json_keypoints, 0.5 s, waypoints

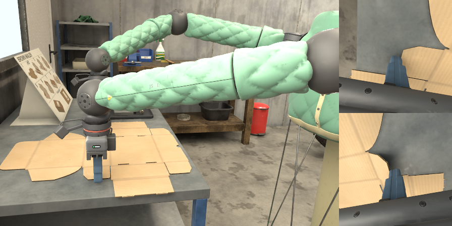R 934 -221 917, 2 16 -99, -11 -98 -16, 0. L 974 153 872, 1 1 -100, -11 -99 -1, 0. Base. Camera 1026 853 1248, -31 -91 -28, -95 31 4
{"right": {"points": [932.3, -239.9, 1035.7, 935.4, -211.3, 918.8, 933.2, -230.9, 915.7]}, "left": {"points": [972.9, 152.2, 992.1, 972.5, 143.4, 872.0, 974.6, 163.3, 872.2]}, "base": [0.0, 0.0, 0.000]}

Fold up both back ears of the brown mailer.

{"right": {"points": [941.4, -150.2, 1035.4, 944.5, -119.6, 919.0, 942.3, -139.1, 915.5]}, "left": {"points": [972.8, 151.4, 990.1, 971.8, 141.5, 870.1, 974.0, 161.4, 870.1]}, "base": [-0.4, 0.1, 0.000]}
